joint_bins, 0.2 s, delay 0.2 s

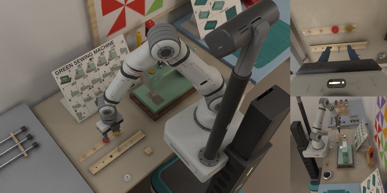R joints -61 33 119 0 29 56, 285 398 899, 0 -1 -100, 8 -100 0, 56. Torso joints 542. Base. Camera -357 694 2079, 49 -37 -79, -60 -80 0

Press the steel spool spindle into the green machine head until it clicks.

121 135 133 128 116 135 51 128 128 128 128
